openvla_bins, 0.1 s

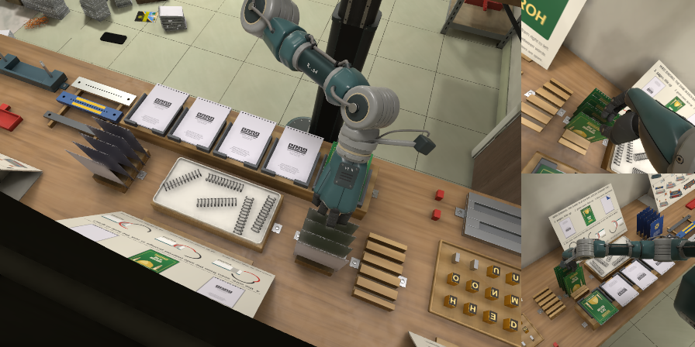R 155 75 680, 1 47 88, -37 82 -43, 11, tips 15 34 124, 23 59 125, 7 60 125, -10 40 66, -22 40 59. Base. Camera 817, 1 -49 -87

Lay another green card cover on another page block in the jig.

128 129 130 128 128 128 29 128 128 128 128 128 128 128 128 128 128 128 128 128 128 128 128 128 128
